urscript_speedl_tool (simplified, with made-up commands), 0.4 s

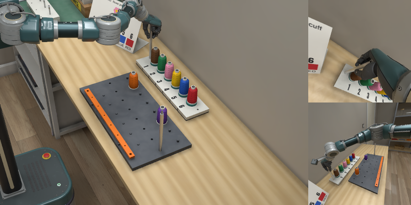R 14 1180 1809, -1 100 0, 88 1 48, 7, tips 16 33 125, 24 56 126, 6 54 125, -10 41 60, -22 40 54. Base. Camera 2140, 2 67 75, 100 -2 0

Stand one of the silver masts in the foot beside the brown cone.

speedl(in_tool([0.001, -0.001, -0.005, 0.00, 0.00, 0.00]), a=5)
rq_move(244)
set_thumb([-0.002, -0.011, 0.003])
set_index([0.000, 0.002, 0.003])
set_middle([0.000, 0.010, 0.004])
set_ring([0.000, 0.000, 0.000])
set_little([0.000, 0.000, 0.000])
set_base([0.000, 0.000, 0.000])
